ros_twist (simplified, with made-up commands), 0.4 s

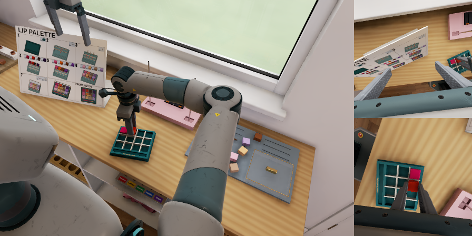R 512 155 44, 0 0 -100, 95 31 0, 28. L 605 458 317, 0 0 -100, 0 -100 0, 128. Base. Camera 42 -243 813, 60 26 -76, 45 -89 6

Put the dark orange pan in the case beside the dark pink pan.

right_twist: {linear: {x: 0.001, y: 0.000, z: -0.010}, angular: {x: 0.00, y: 0.00, z: 0.00}}
right_gripper: {position: 0.000}
left_twist: {linear: {x: 0.000, y: 0.000, z: 0.000}, angular: {x: 0.00, y: 0.00, z: 0.00}}
left_gripper: {position: 0.128}
cmd_vel: {linear: {x: 0.000, y: 0.000}, angular: {z: 0.000}}
